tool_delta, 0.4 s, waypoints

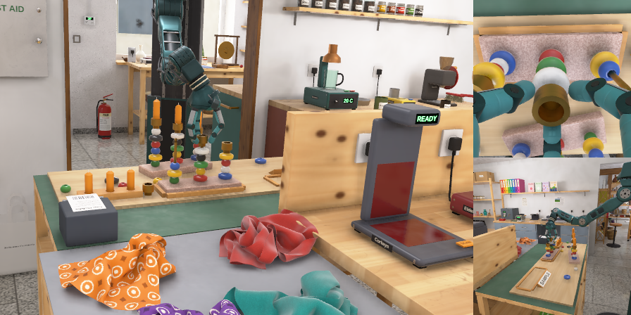R -84 348 1523, -1 100 0, -100 -1 9, 38, tips 0 -27 152, 23 13 152, -23 14 153. Base. Camera 525, 2 26 97, 100 -6 0

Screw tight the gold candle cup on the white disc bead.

R501499499501501423490t500505500i497498501m505497500 B500500500
